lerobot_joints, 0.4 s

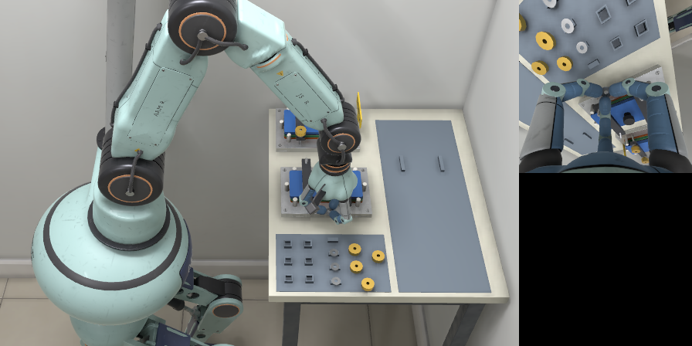R joints -2 8 128 -1 34 -116, 343 12 61, 1 0 -100, -49 87 -1, 12, tips 0 -13 132, 13 7 133, -12 6 132. Torso joints 192. Base. Camera 194 -843 1209, 0 64 -77, 100 -1 -1
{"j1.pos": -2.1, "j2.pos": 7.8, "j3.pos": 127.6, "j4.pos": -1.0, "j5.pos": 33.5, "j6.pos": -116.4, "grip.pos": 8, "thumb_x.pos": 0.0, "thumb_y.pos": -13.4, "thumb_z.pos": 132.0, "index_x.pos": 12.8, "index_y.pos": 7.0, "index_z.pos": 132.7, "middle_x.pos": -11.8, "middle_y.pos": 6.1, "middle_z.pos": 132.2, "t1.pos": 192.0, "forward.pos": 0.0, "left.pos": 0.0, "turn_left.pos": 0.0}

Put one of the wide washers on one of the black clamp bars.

{"j1.pos": -17.4, "j2.pos": 5.7, "j3.pos": 128.6, "j4.pos": -5.5, "j5.pos": 35.4, "j6.pos": -97.7, "grip.pos": 0, "thumb_x.pos": 0.0, "thumb_y.pos": -9.4, "thumb_z.pos": 129.0, "index_x.pos": 5.8, "index_y.pos": 3.0, "index_z.pos": 127.8, "middle_x.pos": -5.2, "middle_y.pos": 3.1, "middle_z.pos": 128.2, "t1.pos": 192.0, "forward.pos": -0.2, "left.pos": 0.0, "turn_left.pos": 0.0}
